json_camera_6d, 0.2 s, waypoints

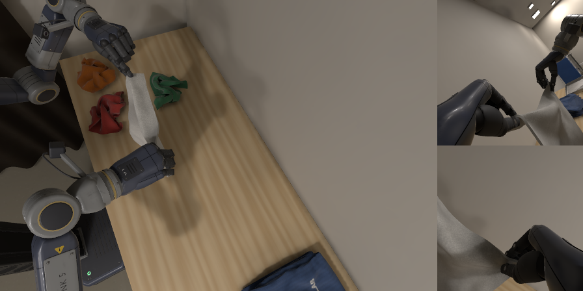R -138 29 530, 21 3 98, 79 -60 -16, 0, tips 15 37 126, 22 51 126, 3 52 126, -12 47 121, -28 49 109. L -232 -188 557, 47 74 49, -59 -15 80, 0, tips 17 -39 126, 16 -54 126, 7 -45 63, -10 -43 56, -22 -42 51. Base. Camera 950, 10 -40 -91
{"right": {"position": [-0.138, 0.029, 0.530], "rotation": [-0.578, -0.803, 0.147, 0.788, -0.596, -0.156], "gripper": 0.000, "thumb": [0.015, 0.037, 0.126], "index": [0.022, 0.051, 0.126], "middle": [0.003, 0.052, 0.126], "ring": [-0.012, 0.047, 0.121], "little": [-0.028, 0.049, 0.109]}, "left": {"position": [-0.232, -0.188, 0.557], "rotation": [-0.659, 0.659, -0.362, -0.587, -0.151, 0.795], "gripper": 0.000, "thumb": [0.017, -0.039, 0.126], "index": [0.016, -0.054, 0.126], "middle": [0.007, -0.045, 0.063], "ring": [-0.010, -0.043, 0.056], "little": [-0.022, -0.042, 0.051]}, "base": [0.000, 0.000, 0.000]}

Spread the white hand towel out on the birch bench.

{"right": {"position": [-0.122, 0.029, 0.507], "rotation": [-0.573, -0.788, 0.226, 0.765, -0.613, -0.200], "gripper": 0.000, "thumb": [0.016, 0.054, 0.120], "index": [0.021, 0.043, 0.123], "middle": [0.004, 0.048, 0.124], "ring": [-0.012, 0.047, 0.121], "little": [-0.028, 0.049, 0.109]}, "left": {"position": [-0.227, -0.187, 0.567], "rotation": [-0.612, 0.696, -0.376, -0.624, -0.134, 0.770], "gripper": 0.000, "thumb": [0.016, -0.055, 0.120], "index": [0.019, -0.038, 0.121], "middle": [0.007, -0.045, 0.063], "ring": [-0.010, -0.043, 0.056], "little": [-0.022, -0.042, 0.051]}, "base": [0.000, 0.000, 0.000]}
